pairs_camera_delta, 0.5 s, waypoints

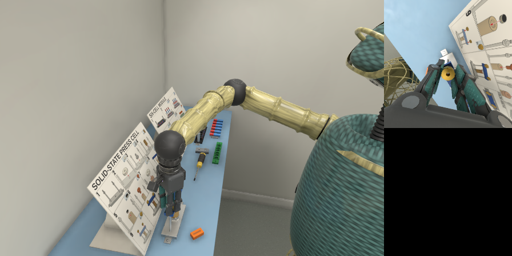R -72 252 792, -4 88 47, -57 -41 71, 27. Base. Camera 737, 3 -88 -47

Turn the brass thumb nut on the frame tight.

position x=-1 y=-1 z=+0 rotation rx=-0.7 ry=+17.7 rz=+9.5 grip=-11 | base forward=+0 left=+0 turn_left=+0.0
